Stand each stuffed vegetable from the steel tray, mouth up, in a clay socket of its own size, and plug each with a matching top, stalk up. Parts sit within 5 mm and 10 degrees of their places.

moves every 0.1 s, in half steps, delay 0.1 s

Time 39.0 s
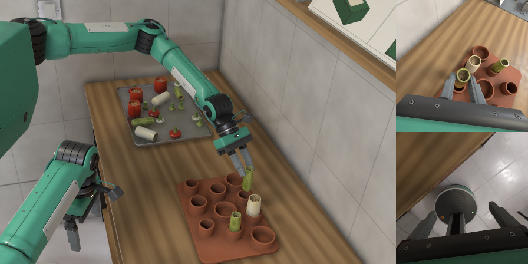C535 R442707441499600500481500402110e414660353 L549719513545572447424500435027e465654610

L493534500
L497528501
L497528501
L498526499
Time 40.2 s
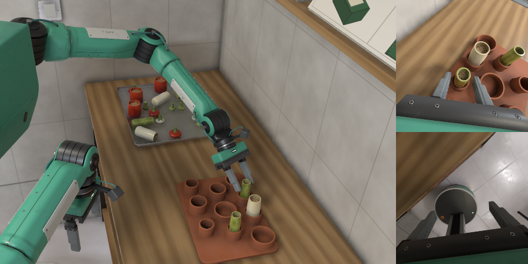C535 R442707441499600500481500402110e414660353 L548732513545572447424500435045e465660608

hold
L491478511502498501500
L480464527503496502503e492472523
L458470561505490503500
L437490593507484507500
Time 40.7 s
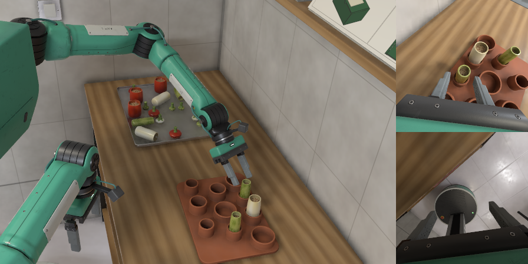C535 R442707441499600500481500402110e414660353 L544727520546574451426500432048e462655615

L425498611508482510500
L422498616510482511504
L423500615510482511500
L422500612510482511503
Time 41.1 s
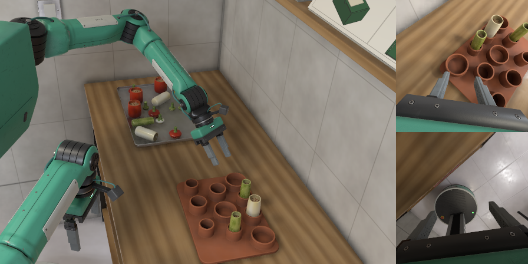C535 R442707442499600500481500402110e414660353 L528727545546580462437500423052e445651633

L420500615510482511500e415470564
L421500613507482512500e416466555
L420500615507482512500
L419500617508482513504
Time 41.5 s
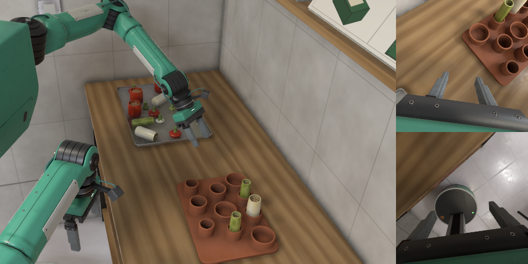C535 R442707442499600500481500402110e414660353 L511727570544586473448500414055e425645646

L421498613507482514500
L420498615506482513503
L421498613507482512500
L421498613506480513500
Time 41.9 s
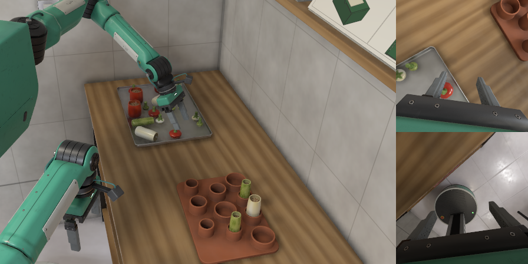C535 R442707442499600500481500402110e414660353 L494727596539590483461500408062e403638654

L420496612506480513500
L421496611504482512505e406476508
L420498612504482512500
L420498612504482512500
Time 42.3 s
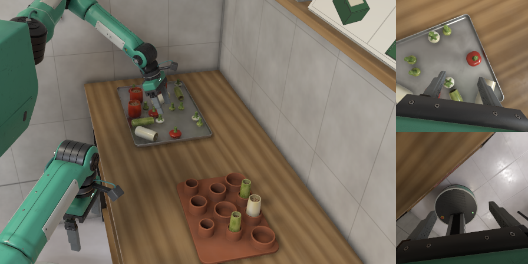C535 R442707442499600500481500402110e414660353 L477727621533594491474500403067e382632655

L419498614505482515500
L422496612503480514504
L422496609503482514500e440482490
L424496606501482513500
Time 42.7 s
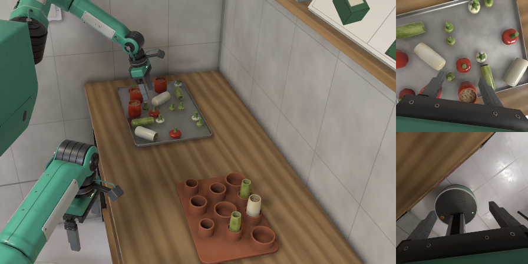C535 R442707442499600500481500402110e414660353 L460727646523597497488500401071e366626654

L438496584501486510500
L452496562502490508500
L475498531
L493498507502498501500
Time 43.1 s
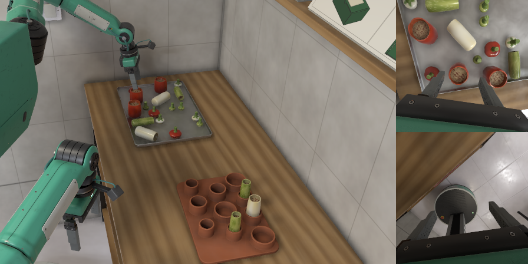C535 R442707442499600500481500402110e414660353 L450727660518598499496499400071e361624652

hold
hold
L496516499
L496538499
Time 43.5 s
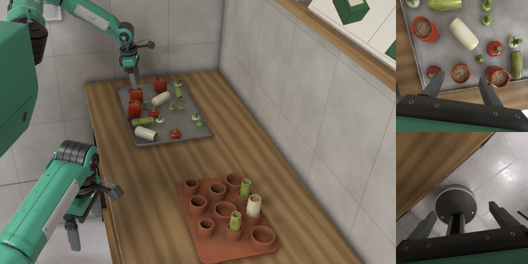C535 R442707442499600500481500402110e414660353 L450728660517598499497500400071e361624652

L497552501e526516507
L498556499e528522509
L498544499
L496528499
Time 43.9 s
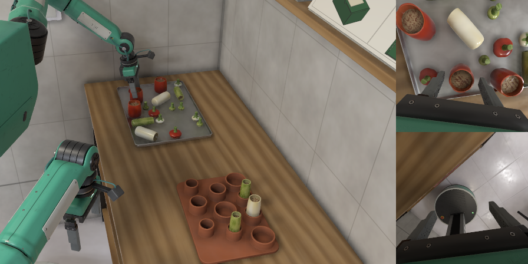C535 R442707442499600500481500402110e414660353 L450740660517598499496500400071e367627654

L496514499
hold
L499498497
L499498497500500500478
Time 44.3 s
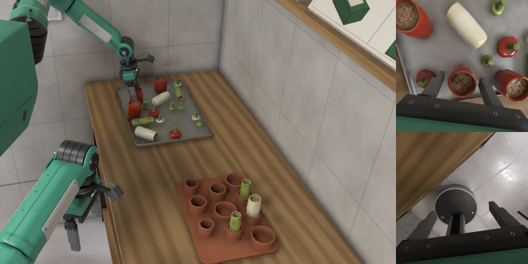C535 R442707442499600500481500402110e414660353 L450742660517598499497500400071e368628654

hold
hold
hold
hold
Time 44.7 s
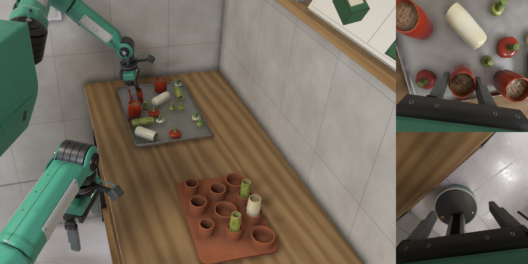C535 R442707442499600500481500402110e414660353 L450742660517598499497500400053e369628654

hold
L497472498500500500495
L498440496
L505410484
L516394465e463484490
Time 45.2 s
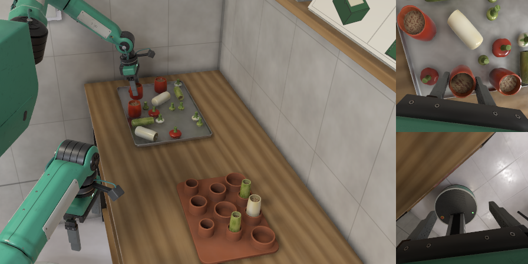C535 R442707442499600500481500402110e414660353 L450731659517598499497500400052e363625653

L532414433e488496497
L548446405e523502505
L557478387e559512512
L560496382e574522515
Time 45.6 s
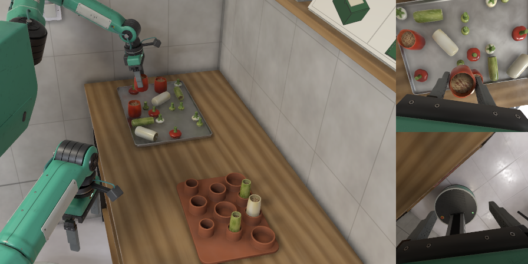C535 R442707441499600500481500402110e414660353 L460718640517599500497500400052e366625653

L560502379e588532512
L559502381
L557502380
L558502378
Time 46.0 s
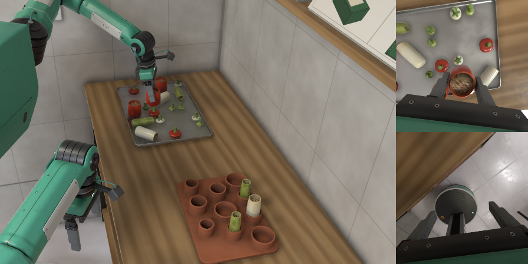C535 R442707442499600500481500402110e414661353 L473719615517598500497500400052e386632655

L560504379
L559504381
L559502381
L560502379e627538459
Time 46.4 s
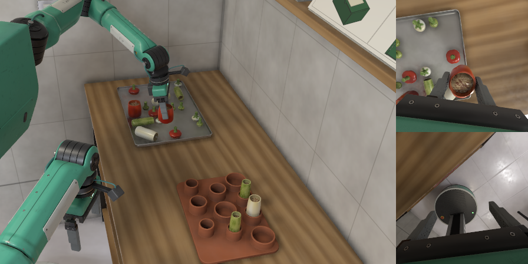C535 R442707442499600500481500402110e414661353 L487720588517598500497500400052e413642651

L557502382e626532446
L560502379
L558504378498498499500
L559502381
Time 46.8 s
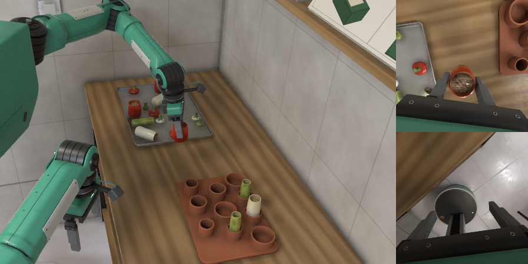C535 R442707442499600500481500402110e414660353 L501722562517598500497500400052e439649638

L559500381500500500500
L559500381
L557502382e588520397
L557502382e580512395
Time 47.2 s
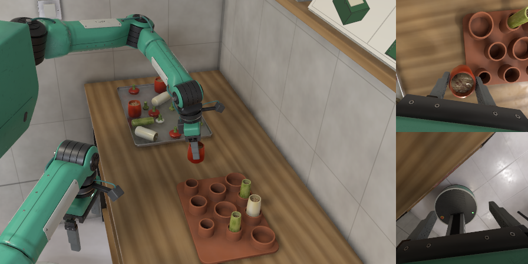C535 R442707441499600500481500402110e414660353 L514723536517599500498500400052e460655617

L557502382
L559502383
L558502385
L554506392
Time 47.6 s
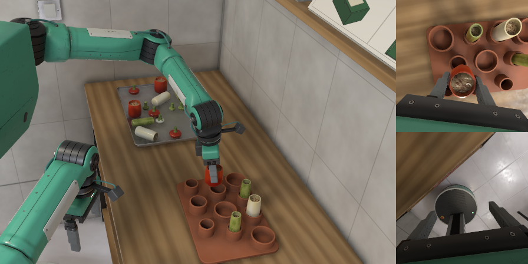C535 R442707441499600500481500402110e414660353 L528724510517599500498500400052e474658592

L537520424
L520532458
L508524488
L501508503
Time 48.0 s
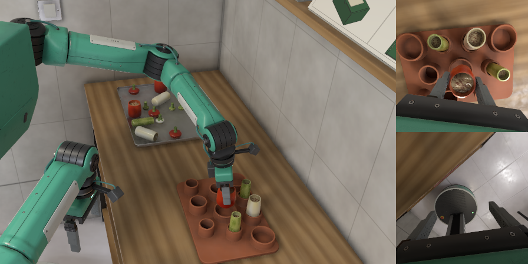C535 R442707441499600500481500402110e414660353 L533729498517599500498500400052e478661579

hold
hold
L499498502500498500500
hold
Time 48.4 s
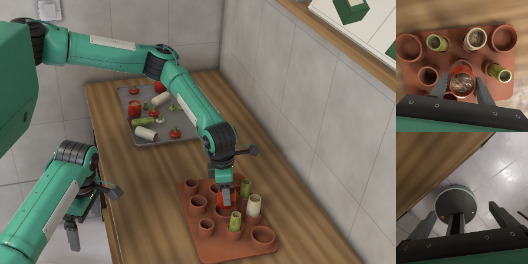C535 R442707441499600500481500402110e414660353 L533729498517598500498500400052e478661579

L497506501
L499522502
L499532502501500503500
L499532502
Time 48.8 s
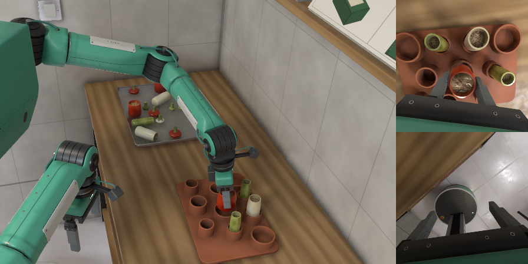C535 R442707441499600500481500402110e414660353 L534734498516599500498500400052e477663578

L497528501
L497526501
L497520501
hold
